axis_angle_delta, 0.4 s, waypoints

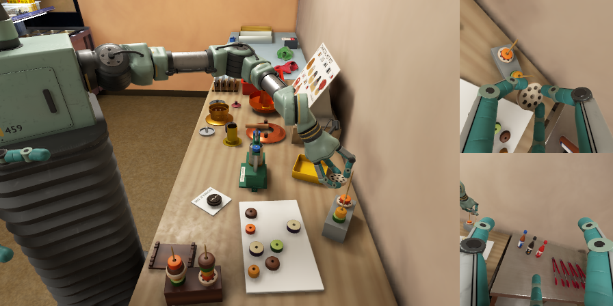R 500 -5 506, 63 77 -7, 76 -63 -14, 142, tips 0 -82 147, 71 41 147, -71 41 147. L 472 693 237, 44 42 -79, 57 55 61, 33, tips 0 17 142, 27 -9 145, -27 -8 144. Base. Camera 886 129 764, -73 38 -57, 47 88 -2

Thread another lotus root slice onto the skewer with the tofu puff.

right position: 0.1 0.0 0.0; rotation: 0.65 -0.76 -0.04 0.1
left position: 1.5 3.3 -0.8; rotation: 0.35 -0.18 0.92 0.7; gripper: 1.8; thumb: 0.0 -0.1 0.0; index: -1.7 0.2 -0.6; middle: 1.8 0.2 -0.6
base: 0.0 0.0 0.0
